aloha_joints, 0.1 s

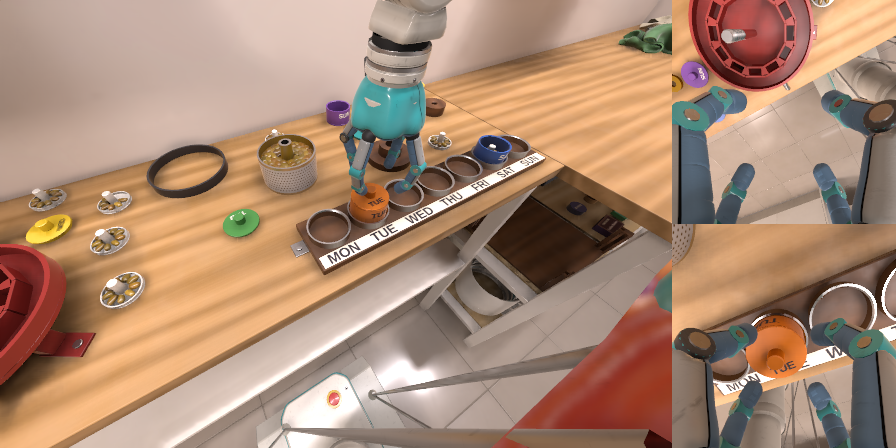R joints 86 55 -113 121 74 -53 -116, 347 -221 87, 0 1 -100, -93 -38 0, 59, tips 0 -35 124, 35 0 123, 0 37 124, -35 0 124. L joints 105 82 -104 137 -80 69 -5, 314 277 266, 0 -1 -100, 25 -97 1, 76, tips 0 45 123, 45 0 123, 0 -45 123, -45 0 123. Torso joints 585. Base. Head -30 52. Camera 142 -37 312, 54 -31 -78, -50 -87 0
[1.833, 1.428, -1.815, 2.395, -1.397, 1.196, -0.087, 0.60, 0.000, 0.045, 0.123, 0.045, 0.000, 0.123, 0.000, -0.045, 0.123, -0.045, 0.000, 0.123, 1.498, 0.951, -1.969, 2.105, 1.296, -0.919, -2.016, 0.47, 0.000, -0.035, 0.124, 0.035, 0.000, 0.123, 0.000, 0.037, 0.124, -0.035, 0.000, 0.124, 0.585, 0.000, 0.000, 0.000, -0.519, 0.902]

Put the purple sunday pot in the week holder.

[1.826, 1.424, -1.818, 2.395, -1.407, 1.190, -0.083, 0.60, 0.000, 0.045, 0.123, 0.044, 0.000, 0.123, 0.000, -0.044, 0.123, -0.044, 0.000, 0.123, 1.499, 1.061, -1.992, 2.075, 1.349, -0.889, -2.123, 0.60, 0.000, -0.044, 0.123, 0.045, 0.000, 0.123, 0.000, 0.045, 0.124, -0.044, 0.000, 0.123, 0.588, 0.000, 0.000, 0.000, -0.518, 0.902]
